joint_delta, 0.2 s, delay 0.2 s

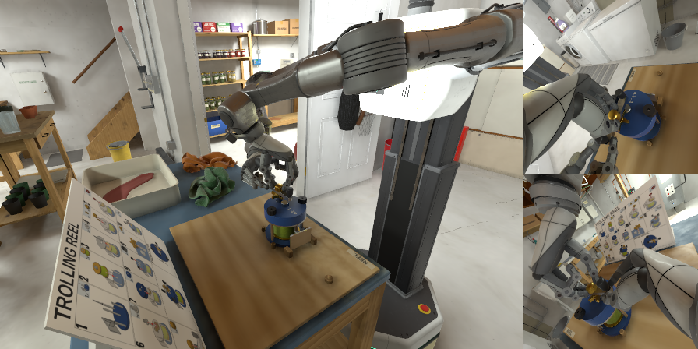R joints 50 57 -78 113 132 6 10, 549 -40 147, -20 92 -34, 98 22 0, 5, tips 16 35 134, 17 64 135, 7 48 68, -11 46 60. L joints 86 20 -87 83 115 -102 -136, 543 10 168, -1 0 -100, 81 -58 -1, 20, tips 16 -33 134, 26 -68 136, 7 -69 135, -11 -44 67. Torso joints 804. Base. Camera 852 558 498, -39 -82 -43, -89 45 -4

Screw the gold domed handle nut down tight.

R505502497503503501500495t499511497i502489496m500500500r500499500 L483548524490577594710507t499503501i500496500m500495500r500500500 T497 B500500500
